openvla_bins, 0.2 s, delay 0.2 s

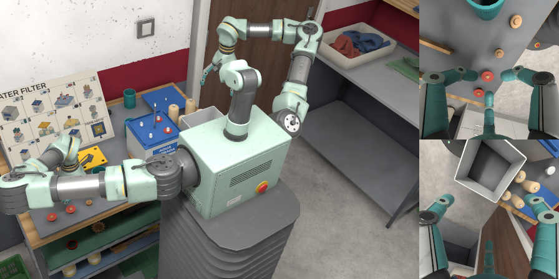R 46 -227 1639, -11 72 68, -57 -61 55, 134, tips 0 -75 146, 65 37 147, -65 37 147. L -474 197 1448, -10 72 68, 99 9 6, 43, tips 0 30 132, 26 -15 133, -25 -15 133. Base. Camera 2065, 11 -72 -68

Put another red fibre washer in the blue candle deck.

128 128 128 128 128 128 240 128 128 128 128 128 128 128 128 128 127 129 128 128 128 128 78 128 128 128 128 128 128 128 128 128 128 128 128
